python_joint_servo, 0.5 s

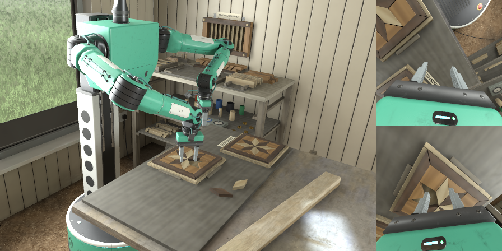R joints 83 21 -115 103 76 -65 -50, 487 -48 793, 0 -1 -100, -69 -73 1, 50. L joints 75 61 -105 134 65 -76 122, 375 246 852, 0 0 -100, -71 71 0, 60. Torso joints 660. Base. Camera 1193 -1166 1511, -50 78 -39, 83 56 5
right.servo_j([1.446, 0.372, -2.011, 1.801, 1.326, -1.137, -0.875])
right.gripper.move(0.050)
left.servo_j([1.317, 1.058, -1.831, 2.334, 1.132, -1.320, 2.133])
left.gripper.move(0.060)
torso.move(0.660)
base.move(0.000, 0.000, 0.000)

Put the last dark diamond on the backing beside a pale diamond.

right.servo_j([1.460, 0.386, -1.980, 1.535, 1.474, -1.122, -1.426])
left.servo_j([1.316, 1.058, -1.832, 2.333, 1.131, -1.319, 2.132])
